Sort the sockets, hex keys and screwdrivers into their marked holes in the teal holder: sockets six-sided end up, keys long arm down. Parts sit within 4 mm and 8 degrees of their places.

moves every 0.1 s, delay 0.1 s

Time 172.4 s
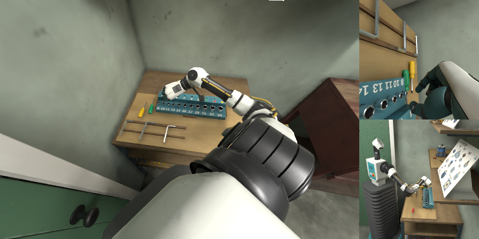C556 R481641375458582539422489439009t515530624i515564625m507544574r490540566l479539560e572602314 E457555

R471499486485510493500
R471499486486510493500
R471500486485510492500
R472501487485510492500
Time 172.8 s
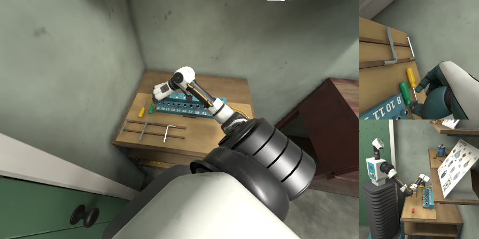C556 R470641369472593525412486454009t515530624i515564625m507544574r490540566l479539560e554615312 E457555

R471500487486509493500
R471501487486509493500
R471501487485510493500
R471501487485510492500
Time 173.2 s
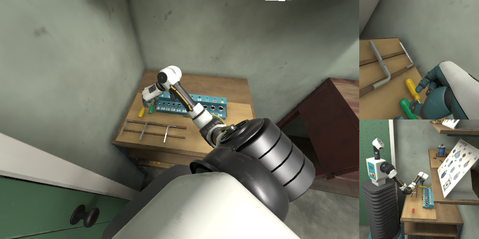C556 R459643363485599508406488469009t515530624i515564625m507544574r490540566l479539560e533621309 E457555

R472501486486509492500
R472502486486509493500
R472503487486510493500
R472503488486510493500
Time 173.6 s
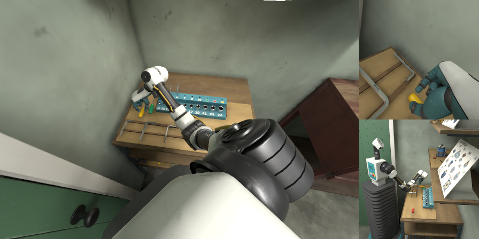C556 R448644357496599487401494485009t515530624i515564625m507544574r490540566l479539560e515621307 E457555

R472503487486510493500
R472504487486510493500
R471505487486509493500
R471506487486509493500
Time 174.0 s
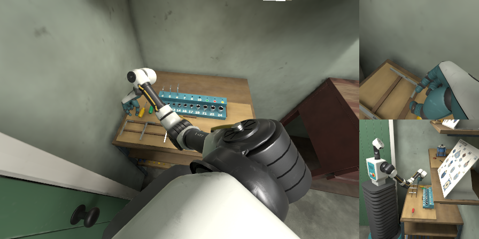C556 R436646351504594466400504500009t515530624i515564625m507544574r490540566l479539560e502617306 E457555

R474508488487509493500
R477510489489508494500
R484511492492506496500
R491512495496504498500
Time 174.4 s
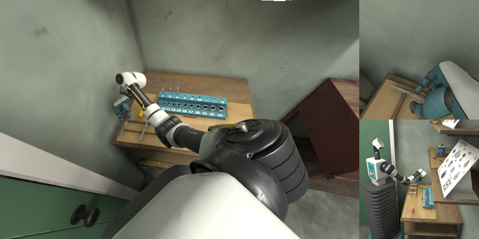C556 R425650345508585447402516511009t515530624i515564625m507544574r490540566l479539560e492612306 E457555

R497509497
R500504498
hold
hold
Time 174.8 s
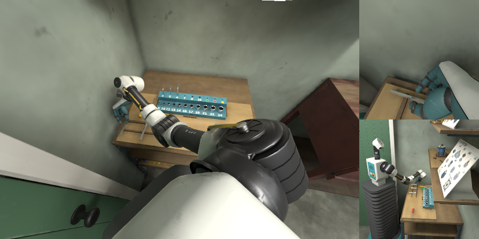C556 R423654344508582444403518513009t515530624i515564625m507544574r490540566l479539560e490611306 E457555

hold
R499503499t500498500i500502500
R498508499
R498510499
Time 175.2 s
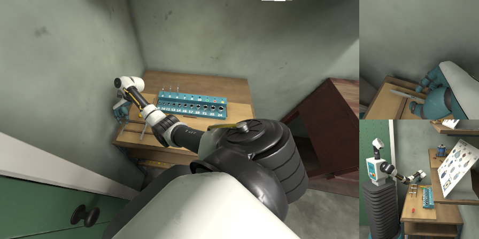C556 R423655344507583444403518514011t515529624i515565625m507544574r490540566l479539560e490610306 E457555

R499510498
R499509498
R500508498500500500500
R500504499
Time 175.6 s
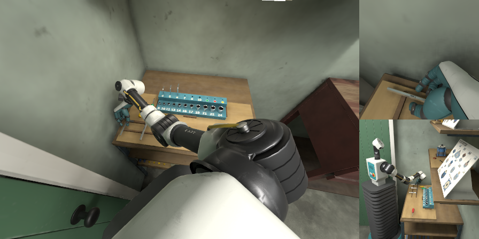C556 R422660344508582444403518513012t515528624i515565625m507544574r490540566l479539560e489610306 E457555

hold
hold
Rt501506500i500497500
R501499499i500496500
Rt500506500
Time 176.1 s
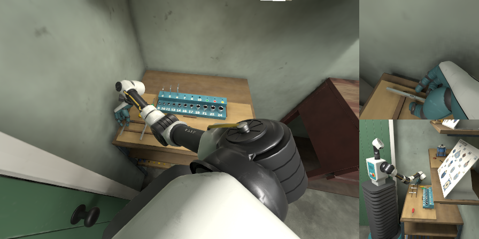C556 R422661344507583444402518513010t515529625i516564625m507544574r490540566l479539560e489609306 E457555

Rt500505500i500496500
Rt500505500i500496500
Rt500505500i500496500
Rt500505500i501496500
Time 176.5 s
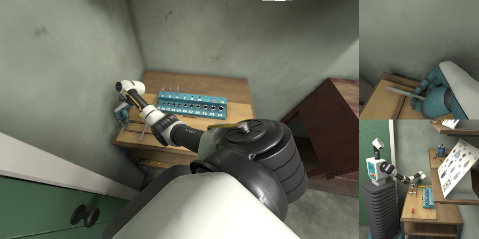C556 R422661344507582444403518513000t515537625i516558625m507544574r490540566l479539560e489610306 E457555

Rt500502499i500498499
Rt500506497i501494497m500500498r500500499l500500498
Rt500507497i501493497m500500497r500500497l501500497
Rt500504498i500497499m500500497
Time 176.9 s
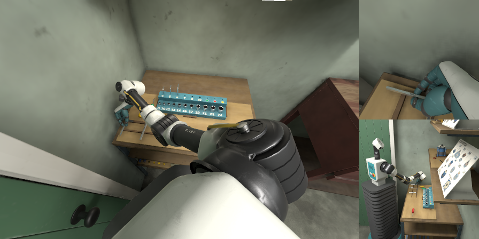C556 R422661344507582444403518513000t515538624i516557625m507544574r490540565l479539559e489609306 E457555

Rt500503499m500500497r500500497l501500497
Rm500500497
R500497498r499501498l500501499
R500492498
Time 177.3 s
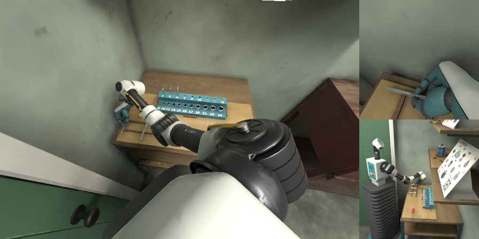C556 R422661344507582444403518513000t515538624i516557625m507544570r491540562l479539556e489610306 E457555

R500486498
R500484499
R500486499
R500490499
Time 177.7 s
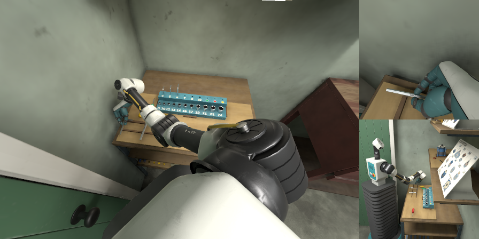C556 R422657344507583444403518513000t515538624i516557625m507544569r490541561l479540555e490610306 E457555

hold
hold
hold
R505490501502498501500
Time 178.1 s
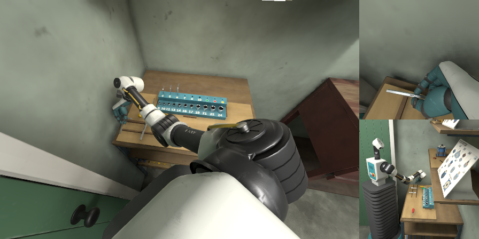C556 R422655344507582444403518513000t515538624i516557625m507544569r490541561l479540555e490610306 E457555

R511482504504496503500
R521479510507492505500
R529480514509489506500
R533481517511488507500
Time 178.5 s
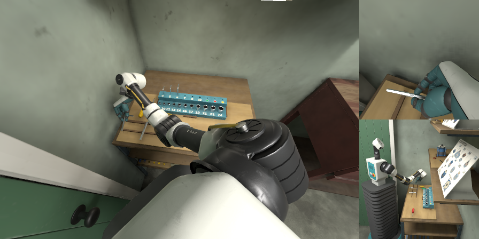C556 R427650347507586449401513508000t515538624i516557625m507544569r490541561l479540555e493612307 E457555

R535483517512487507500t502504499l500500499
R536484517512486507500t502505499i500496499m500500499r500500499
R536484517511486507500t502506499i501495499m500500498
R536485518511487508500t501506498i501494498m500500497r500501498l500501498
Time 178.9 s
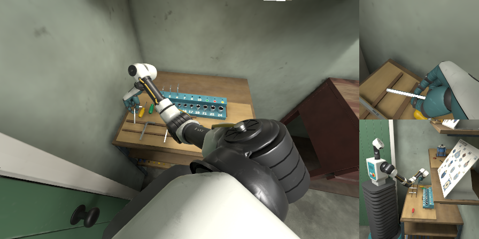C556 R441643355506594466400503491000t515538624i516557625m507544568r490541560l479540555e504614311 E457555

R536486518512487508500t501507498r500501498
R537487518512486508500i501493498m500500497r500501498l500501498
R537487518512486508500t501508497r500501498l500501498
R537489518512487507500r500501498
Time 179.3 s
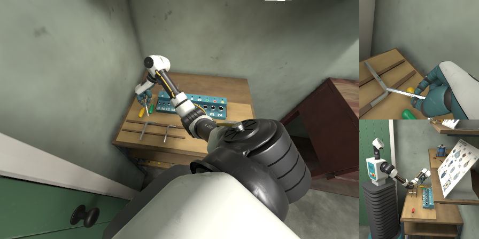C556 R456638365499599483404494471000t516538624i516556625m507544565r490542558l478541553e518613318 E457555

R536489518512487507500t501505498i500496498
R536489517512487508500t501503499i500497499m500500501r500500501l501499501
R536490517512487508500m500500502r500499502l501499502
R536491518512487507500m499500503r500499503l501499503
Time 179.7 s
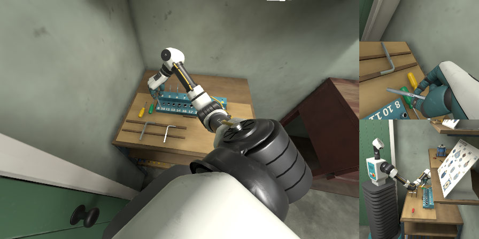C556 R471634374489599500413491452000t516538624i516557625m507544564r490543557l478542551e535609323 E457555

R537491519512487507500
R537492518511487508500
R537493518512486508500
R537494518512487508500
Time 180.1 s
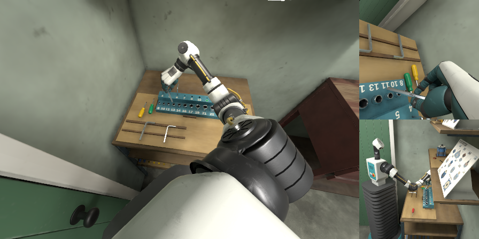C556 R486631383477596514425491434000t516538624i516557625m506544567r490542560l479541554e550602326 E457555

R536495518512487507500
R533498516511488506500
R528501514510489506500
R518506509507493504500
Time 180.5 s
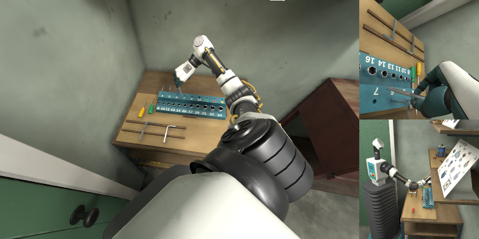C556 R500629391463590524440496420000t516538624i516557625m506544567r490542560l479541554e558594328 E457555

R509509503
R503506500501499500500
hold
R499498498
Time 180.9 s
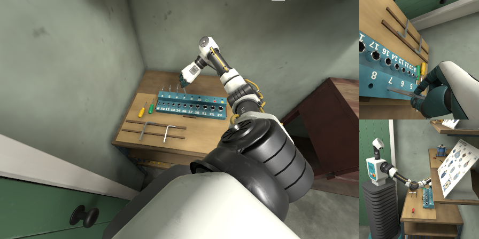C556 R506633394457586526445499416000t516538624i516557625m506544567r490542560l479541554e559593328 E457555

hold
R499499498500500499500
R496500499499500497500
R491502500497500495500
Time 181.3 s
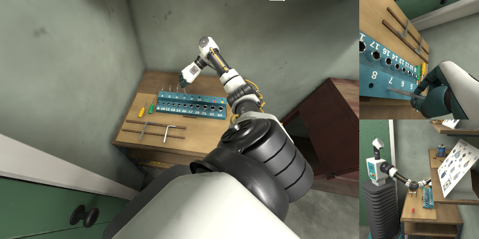C556 R505633394458587526445499416000t516538624i516557625m506544567r490542560l479541554e559593328 E457555

R490503501498500495500
R491503501
R495502501
R497501501501500501500
